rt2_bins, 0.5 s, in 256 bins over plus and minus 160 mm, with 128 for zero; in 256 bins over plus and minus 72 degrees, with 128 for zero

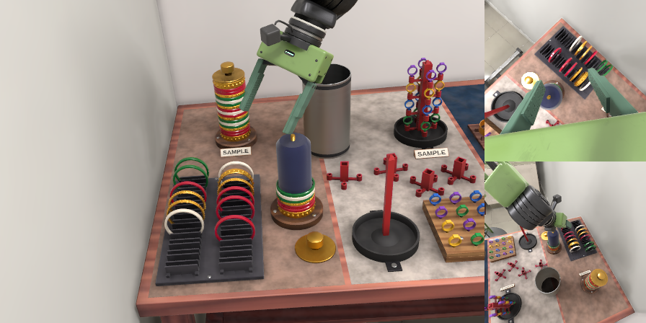R 961 -19 1064, 18 54 -82, 97 5 25, 79. Base. Camera 464 584 1515, 56 -60 -57, -77 -63 -10

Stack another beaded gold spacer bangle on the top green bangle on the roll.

0 161 147 105 95 129 146 60 128 128 128
